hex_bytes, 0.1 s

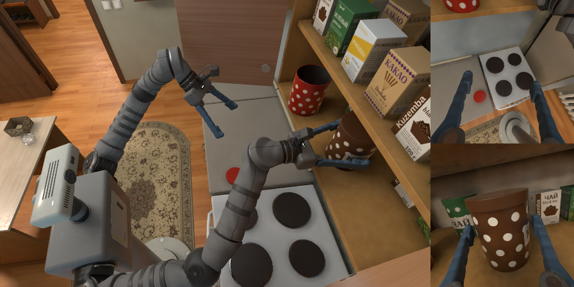R 346 517 379, 99 0 13, 13 0 -99, 124. L 14 583 536, 63 73 -26, -37 -1 -93, 124. Camera 2040, -3 80 60, 100 4 0

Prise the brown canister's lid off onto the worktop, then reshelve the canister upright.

7F88078038048077E7000800800800800800800008
